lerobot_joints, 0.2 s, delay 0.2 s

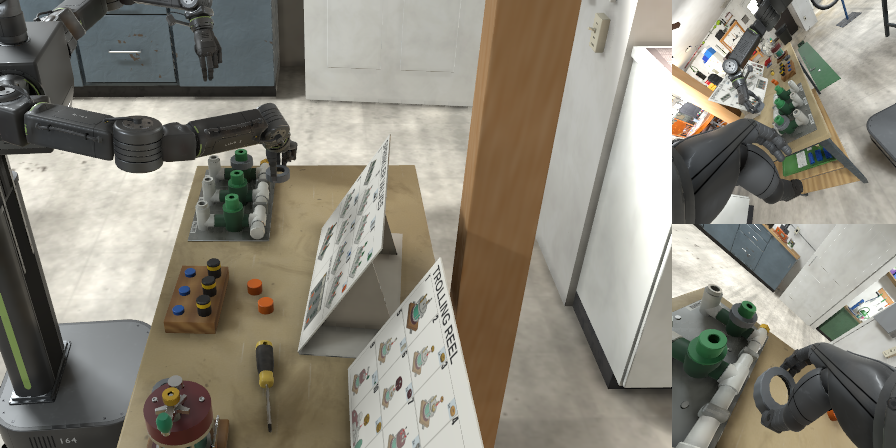R joints 87 30 -95 63 119 -57 -51, 621 -106 109, 0 0 -100, 26 97 0, 52, tips 13 9 105, 20 74 105, 5 73 105, -9 35 47, -18 35 42. L joints 116 77 -112 109 124 -65 -50, 440 279 205, 1 0 -100, -26 97 0, 31, tips 13 -17 105, 20 -61 105, 6 -61 105, -9 -34 55, -18 -32 50. Torso joints 739. Base. Camera 606 -1630 995, 8 82 -56, 100 -10 1
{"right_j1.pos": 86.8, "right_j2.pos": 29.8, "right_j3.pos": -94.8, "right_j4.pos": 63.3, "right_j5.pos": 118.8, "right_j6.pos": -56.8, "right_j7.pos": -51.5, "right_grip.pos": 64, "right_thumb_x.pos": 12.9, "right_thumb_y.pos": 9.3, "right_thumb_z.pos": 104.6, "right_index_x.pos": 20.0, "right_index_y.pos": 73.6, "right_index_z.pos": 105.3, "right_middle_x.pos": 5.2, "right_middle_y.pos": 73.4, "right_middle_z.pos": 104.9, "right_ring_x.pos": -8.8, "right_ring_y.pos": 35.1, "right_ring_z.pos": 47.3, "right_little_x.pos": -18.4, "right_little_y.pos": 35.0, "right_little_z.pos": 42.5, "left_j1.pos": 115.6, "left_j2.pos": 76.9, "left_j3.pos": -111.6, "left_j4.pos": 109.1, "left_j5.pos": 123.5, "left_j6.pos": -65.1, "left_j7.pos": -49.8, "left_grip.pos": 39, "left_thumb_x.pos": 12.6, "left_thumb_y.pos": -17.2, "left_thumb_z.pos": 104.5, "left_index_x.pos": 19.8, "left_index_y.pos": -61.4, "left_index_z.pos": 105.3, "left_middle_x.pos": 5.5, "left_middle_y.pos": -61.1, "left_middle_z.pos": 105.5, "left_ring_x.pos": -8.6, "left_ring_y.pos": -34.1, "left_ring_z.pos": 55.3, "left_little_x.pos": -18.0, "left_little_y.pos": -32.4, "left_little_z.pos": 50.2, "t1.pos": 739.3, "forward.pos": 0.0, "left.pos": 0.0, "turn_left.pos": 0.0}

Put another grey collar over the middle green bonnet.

{"right_j1.pos": 86.5, "right_j2.pos": 29.1, "right_j3.pos": -94.7, "right_j4.pos": 61.8, "right_j5.pos": 119.1, "right_j6.pos": -57.2, "right_j7.pos": -52.2, "right_grip.pos": 46, "right_thumb_x.pos": 14.3, "right_thumb_y.pos": 28.8, "right_thumb_z.pos": 102.1, "right_index_x.pos": 19.1, "right_index_y.pos": 63.7, "right_index_z.pos": 105.2, "right_middle_x.pos": 5.2, "right_middle_y.pos": 63.6, "right_middle_z.pos": 103.7, "right_ring_x.pos": -9.0, "right_ring_y.pos": 35.3, "right_ring_z.pos": 47.2, "right_little_x.pos": -18.1, "right_little_y.pos": 35.1, "right_little_z.pos": 42.3, "left_j1.pos": 115.2, "left_j2.pos": 76.3, "left_j3.pos": -111.7, "left_j4.pos": 108.2, "left_j5.pos": 123.8, "left_j6.pos": -65.0, "left_j7.pos": -50.3, "left_grip.pos": 39, "left_thumb_x.pos": 12.6, "left_thumb_y.pos": -17.0, "left_thumb_z.pos": 104.9, "left_index_x.pos": 19.8, "left_index_y.pos": -60.8, "left_index_z.pos": 105.2, "left_middle_x.pos": 5.5, "left_middle_y.pos": -61.2, "left_middle_z.pos": 105.2, "left_ring_x.pos": -8.6, "left_ring_y.pos": -34.2, "left_ring_z.pos": 54.6, "left_little_x.pos": -17.8, "left_little_y.pos": -32.4, "left_little_z.pos": 50.3, "t1.pos": 739.3, "forward.pos": -27.9, "left.pos": 5.3, "turn_left.pos": -4.0}
